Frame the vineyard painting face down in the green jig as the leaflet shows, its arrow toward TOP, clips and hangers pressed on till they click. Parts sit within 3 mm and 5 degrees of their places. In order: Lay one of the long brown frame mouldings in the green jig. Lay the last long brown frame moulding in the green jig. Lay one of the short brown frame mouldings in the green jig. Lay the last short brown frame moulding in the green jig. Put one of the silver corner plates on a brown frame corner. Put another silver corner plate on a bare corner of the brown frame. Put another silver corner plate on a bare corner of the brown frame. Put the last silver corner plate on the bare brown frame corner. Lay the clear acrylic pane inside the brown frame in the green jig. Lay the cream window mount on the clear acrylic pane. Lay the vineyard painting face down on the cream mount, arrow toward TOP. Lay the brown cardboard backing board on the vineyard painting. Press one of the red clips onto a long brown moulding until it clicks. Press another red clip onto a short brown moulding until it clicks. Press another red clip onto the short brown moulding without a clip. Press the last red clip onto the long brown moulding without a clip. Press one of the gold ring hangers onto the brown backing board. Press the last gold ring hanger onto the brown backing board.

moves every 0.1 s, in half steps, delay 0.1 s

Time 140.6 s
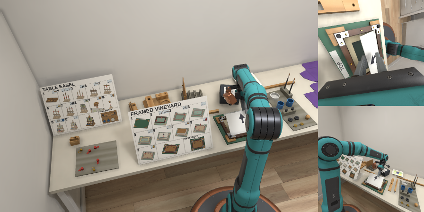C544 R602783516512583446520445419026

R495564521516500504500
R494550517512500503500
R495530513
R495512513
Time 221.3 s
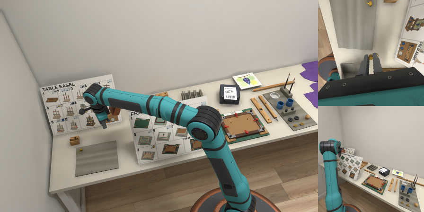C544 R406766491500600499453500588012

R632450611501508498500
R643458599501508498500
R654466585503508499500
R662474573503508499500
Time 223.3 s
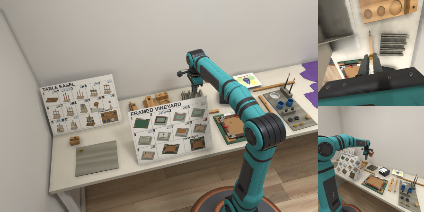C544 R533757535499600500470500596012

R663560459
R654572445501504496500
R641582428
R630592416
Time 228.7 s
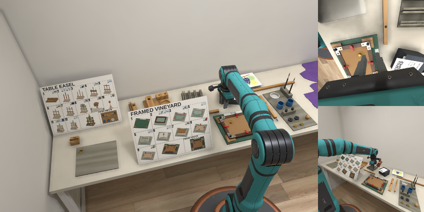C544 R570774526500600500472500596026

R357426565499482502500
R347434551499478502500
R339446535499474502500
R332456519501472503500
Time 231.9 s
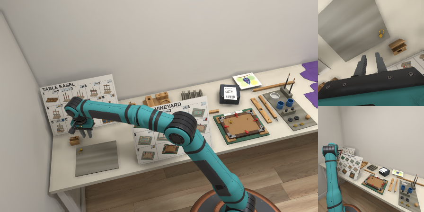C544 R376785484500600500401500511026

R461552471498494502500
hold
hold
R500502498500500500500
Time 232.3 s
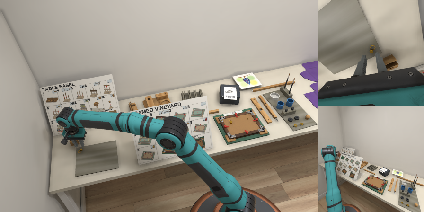C544 R366794477500600500400500506026

hold
hold
hold
hold
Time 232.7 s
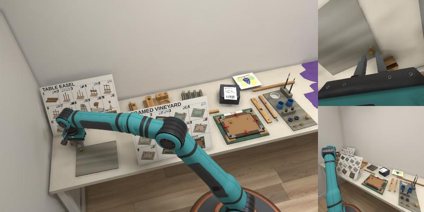C544 R366795477500600500400500506026

hold
R504494500
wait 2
R504510498
R502526498
R502538498
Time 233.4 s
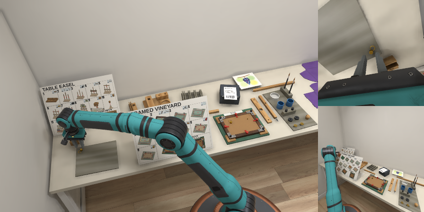C544 R366795477500600500400500506026

R500540498
R500528498
hold
hold
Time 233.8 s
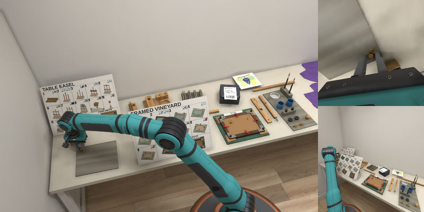C544 R366801477500600500400500506026

hold
R502496498500500500474
hold
hold
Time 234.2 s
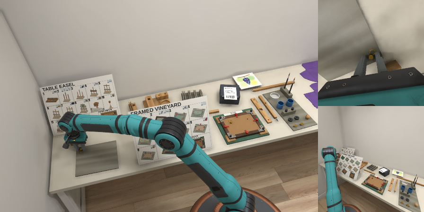C544 R366802477500600500400500506023

hold
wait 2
R502474500
R506450502
R527418514500508502500
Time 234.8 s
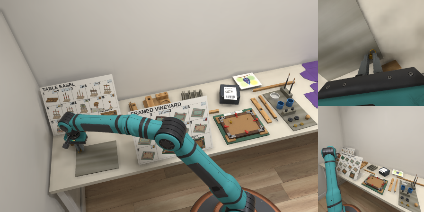C544 R366802477500600500400500506012

R554398533500516500500
R586394554500526500500
R611402568500532500500
R625412577500536500500
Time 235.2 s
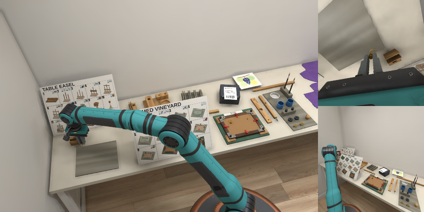C544 R372788481500600500401500513012

R632416581500538500500
R635420580502538500500
R638424577501538498500
R642430574501540497500
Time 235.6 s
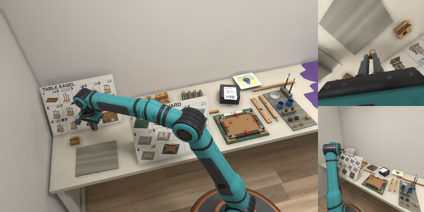C544 R391775494499600500405499532012

R646434573499540498500
R652440571500542500500
R654444567502542499500
R658450563502542499500
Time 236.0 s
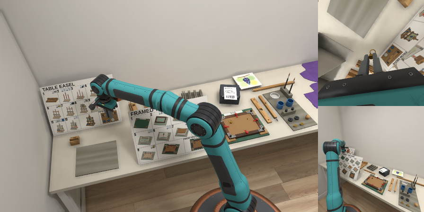C544 R413765505500600499415500552012

R660456559502542499500
R663464556502542499500
R665470552502544499500
R668476548500544497500
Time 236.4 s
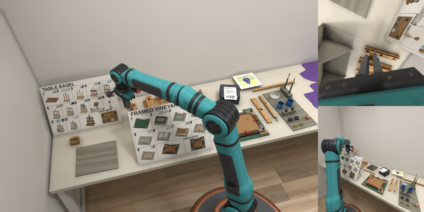C544 R435759514499600500427500568012

R669480545499544499500
R671486542498542499500
R672490537501542498500
R674494535501542498500
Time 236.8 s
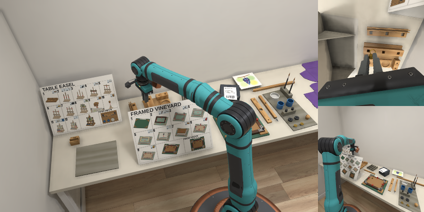C544 R464755523499600499447500585012

R673498533501544498500
R675500532501544498500
R673502531501544498500
R675504526501544498500
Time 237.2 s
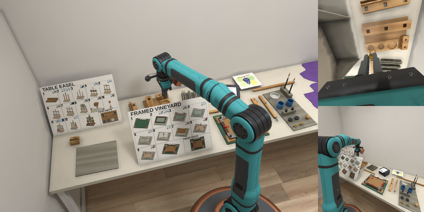C544 R491755529499600500469500595012

R674510521501544498500
R675514515500544498500
R674520510500544498500
R674526502500544498500
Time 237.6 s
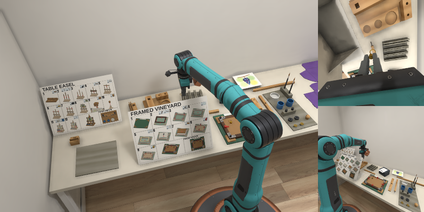C544 R518756532499600500492500600012

R674530497500544498500
R672536489502544498500
R671542483502542498500
R668548477500542498500
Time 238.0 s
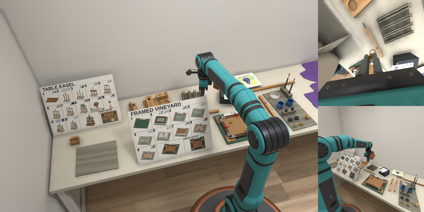C544 R545761533499600500516500599012

R666552471500542498500
R662556464499542498500
R660560459501542496500
R657564455500542496500
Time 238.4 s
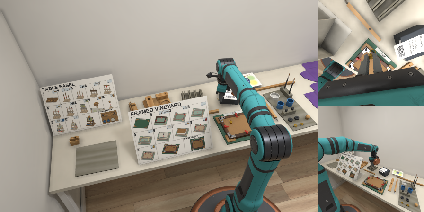C544 R570769529498600500538501592012

R654566451501540497500
R648570450499538498500
R638572453499536498500
R602570465499526498500
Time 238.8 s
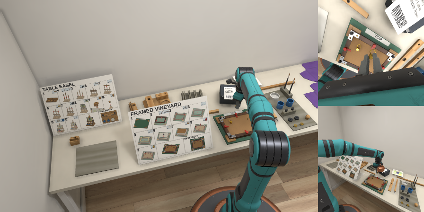C544 R595779522499600500558500582012

R564564478500516497500
R529546488
hold
hold
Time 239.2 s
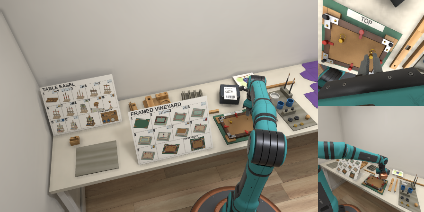C544 R608789517499600500567500574012

hold
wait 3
R499500499
hold
R497500497
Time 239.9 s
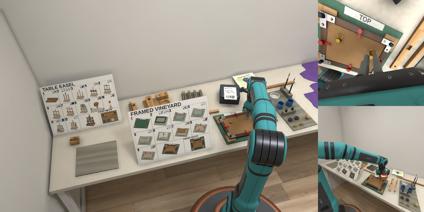C544 R608791517500600500567500574012

hold
hold
R499498499
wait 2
R500510500500502500500
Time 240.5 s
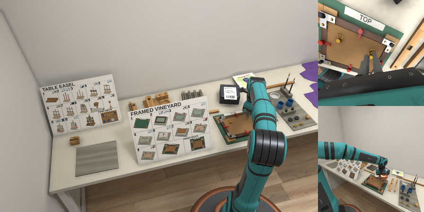C544 R608791517500600500567500574012

R500520500500504500500
R500528500
R499526499
R500522497
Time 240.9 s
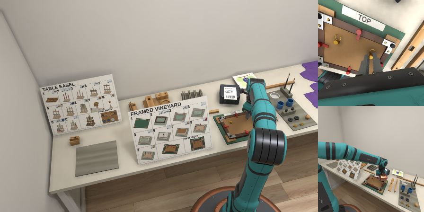C544 R608794517500600500568500573012

R500516497
hold
R499504499
hold
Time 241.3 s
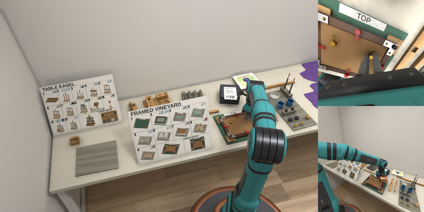C544 R608797517500600500568500573012

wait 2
R499504499
R499508499
R499510499
hold
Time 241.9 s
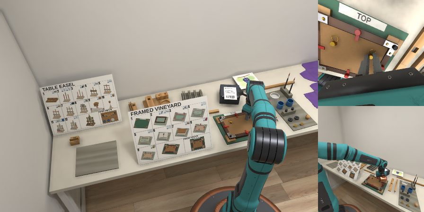C544 R608797517500600500568500573012

R499504499
R500500497
hold
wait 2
R500500497500500500516
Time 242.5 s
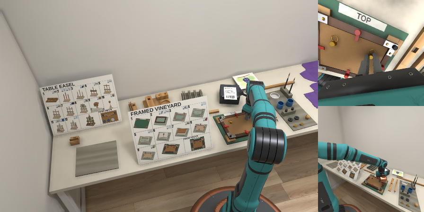C544 R608797517500600500568500573012

hold
hold
hold
R499488499
R499470499
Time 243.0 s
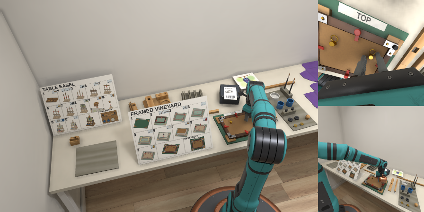C544 R608798517500600500568500573028

R496442496500500500532
R493410487
R485388475
R476380460
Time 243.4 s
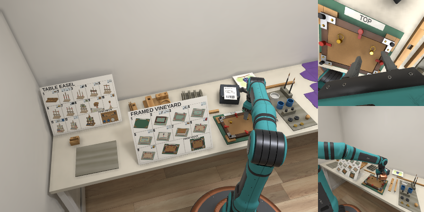C544 R607789516500600500568500573060

R472392452
R475414458
R483444470
R489468483
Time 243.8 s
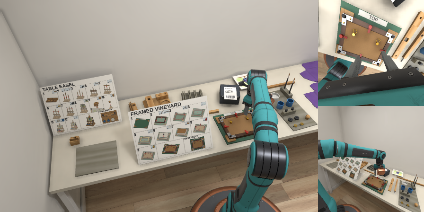C544 R603773510500600500568500573060

hold
hold
hold
hold
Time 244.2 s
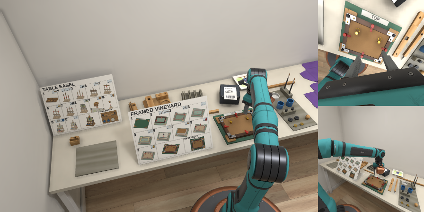C544 R603770509500600500568500573060

hold
hold
hold
hold
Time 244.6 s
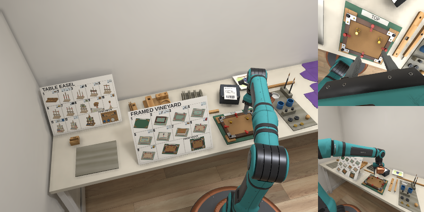C544 R603770509500600500568500573060

hold
hold
hold
hold
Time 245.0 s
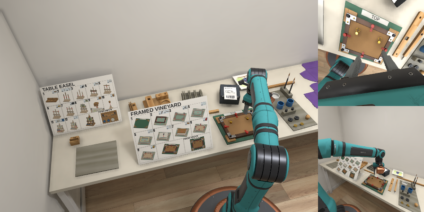C544 R603770509500600500568500573060

done
